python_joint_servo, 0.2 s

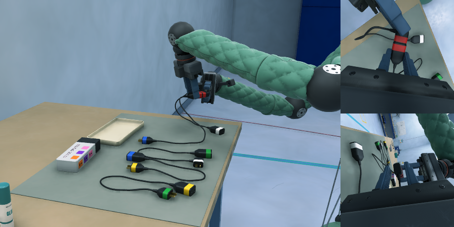R joints 35 -10 -43 81 -88 54 -154, 693 436 120, -16 99 2, -1 -2 100, 34. L joints 55 64 -48 98 -89 104 -100, 728 483 127, -17 -20 -97, -75 66 -1, 29. Torso joints 681. Camera 370 1745 458, 31 -90 -29, -94 -34 2
right.servo_j([0.610, -0.181, -0.745, 1.415, -1.544, 0.944, -2.681])
right.gripper.move(0.034)
left.servo_j([0.957, 1.109, -0.837, 1.717, -1.552, 1.817, -1.750])
left.gripper.move(0.029)
torso.move(0.681)

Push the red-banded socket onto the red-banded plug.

right.servo_j([0.603, -0.145, -0.734, 1.451, -1.528, 0.959, -2.673])
left.servo_j([0.957, 1.108, -0.838, 1.713, -1.554, 1.817, -1.753])
left.gripper.move(0.000)
